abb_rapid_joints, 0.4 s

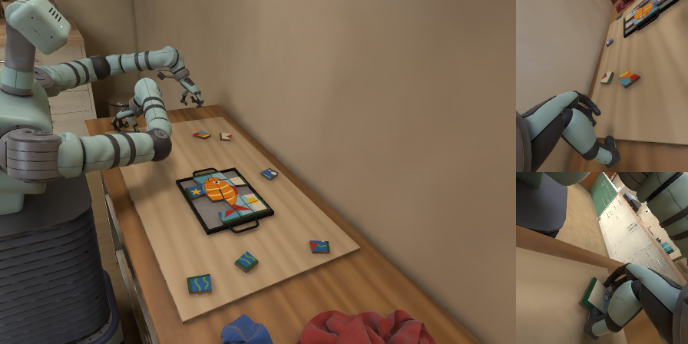R joints 95 5 -57 75 128 -97 -23, 382 195 19, 0 0 -100, -73 68 0, 27, tips 13 12 91, 13 67 92, 5 37 58. L joints 82 65 -46 80 120 -80 1, 653 238 76, -1 -1 -100, -62 78 0, 27, tips 13 -12 91, 13 -66 92, 6 -37 62. Torso joints 123. Base. Camera 193 -1001 627, 46 70 -54, 86 -49 10
T_ROB_R: MoveAbsJ [94.6,4.8,-57.0,75.2,127.9,-96.9,-23.0], vmax, fine, tool0;
T_ROB_R: g_MoveTo 27.0;
T_ROB_R: Set_thumb [13.2,12.2,91.0];
T_ROB_R: Set_index [13.0,66.5,91.7];
T_ROB_R: Set_middle [5.2,36.9,57.7];
T_ROB_L: MoveAbsJ [82.0,65.3,-46.3,79.7,120.0,-80.3,1.1], vmax, fine, tool0;
T_ROB_L: g_MoveTo 26.5;
T_ROB_L: Set_thumb [13.1,-12.1,90.9];
T_ROB_L: Set_index [13.4,-65.8,92.0];
T_ROB_L: Set_middle [5.5,-36.7,61.8];
Set_torso [123.3];
Set_base [0.0,0.0,0.0];

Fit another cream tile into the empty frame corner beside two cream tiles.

T_ROB_R: MoveAbsJ [94.8,4.9,-56.9,75.2,128.1,-96.9,-22.9], vmax, fine, tool0;
T_ROB_R: g_MoveTo 12.0;
T_ROB_R: Set_thumb [13.1,19.1,89.8];
T_ROB_R: Set_index [14.0,58.6,89.7];
T_ROB_R: Set_middle [5.2,36.9,54.4];
T_ROB_L: g_MoveTo 26.9;
T_ROB_L: Set_thumb [12.4,-11.7,90.9];
T_ROB_L: Set_index [13.4,-65.4,92.1];
T_ROB_L: Set_middle [5.6,-36.9,61.7];
Set_base [0.0,-0.1,0.0];
